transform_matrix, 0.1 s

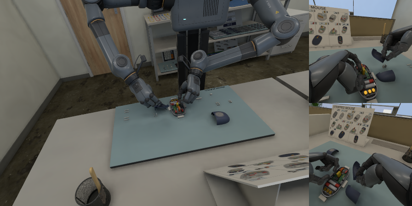R 479 -240 840, -20 45 -87, 96 29 -7, 0, tips 16 39 123, 24 52 125, 6 45 63, -14 43 56. L 438 -140 802, 17 -62 -76, -98 -21 -4, 6, tips 17 -30 107, 25 -62 109, 6 -44 75, -13 -40 66. Base. Camera 992 -180 1259, -77 -11 -63, -3 99 -14
right matrix: -0.217 0.955 -0.202 0.479 0.843 0.288 0.454 -0.240 0.492 -0.072 -0.868 0.840; gripper: 0.000; thumb: 0.016 0.039 0.123; index: 0.024 0.052 0.125; middle: 0.006 0.045 0.063; ring: -0.014 0.043 0.056
left matrix: 0.134 -0.977 0.165 0.438 -0.754 -0.209 -0.623 -0.140 0.643 -0.041 -0.765 0.802; gripper: 0.006; thumb: 0.017 -0.030 0.107; index: 0.025 -0.062 0.109; middle: 0.006 -0.044 0.075; ring: -0.013 -0.040 0.066
base: 0.000 0.000 0.000

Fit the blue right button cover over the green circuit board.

right matrix: -0.243 0.962 -0.126 0.478 0.859 0.274 0.432 -0.245 0.450 -0.003 -0.893 0.843; thumb: 0.018 0.047 0.121; index: 0.024 0.045 0.122; ring: -0.013 0.042 0.056
left matrix: 0.135 -0.977 0.166 0.438 -0.754 -0.210 -0.623 -0.140 0.643 -0.041 -0.765 0.802; middle: 0.006 -0.044 0.074
